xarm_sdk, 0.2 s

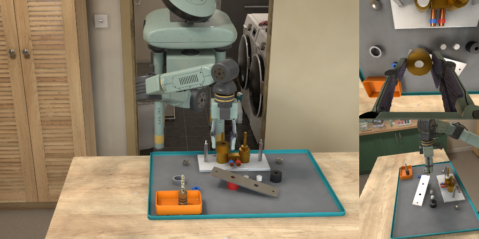R 742 81 147, 1 0 -100, 3 100 0, 47. Base. Camera 2307 -104 879, -92 2 -38, 3 100 0
arm.set_servo_cartesian([742.2, 81.5, 146.8, 179.9, 0.7, 178.3])
arm.set_gripper_position(335)
base.move(0.0, 0.0, 0.0)

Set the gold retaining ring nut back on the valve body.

arm.set_servo_cartesian([691.1, 86.1, 164.8, 179.8, 0.1, 193.3])
arm.set_gripper_position(269)
base.move(0.0, -0.1, 0.0)
